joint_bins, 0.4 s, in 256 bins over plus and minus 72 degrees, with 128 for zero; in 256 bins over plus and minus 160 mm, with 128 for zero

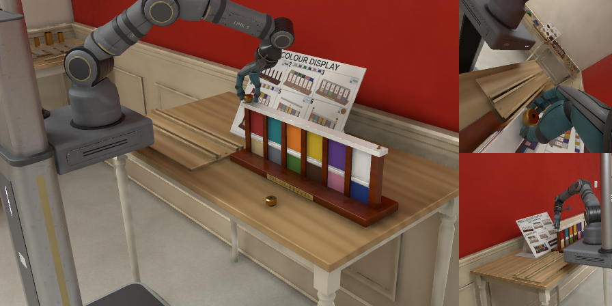R joints 54 48 25 70 8 91 -133, 423 -216 968, 0 0 -100, -16 99 0, 31, tips 13 17 105, 20 61 106, 5 61 106. Torso joints 579. Base. Camera -530 -1346 1461, 56 72 -41, 78 -63 -5

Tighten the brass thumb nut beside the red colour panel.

130 125 127 133 133 123 134 22 128 131 128 128 127 128 128 123 128 128 128 128 128
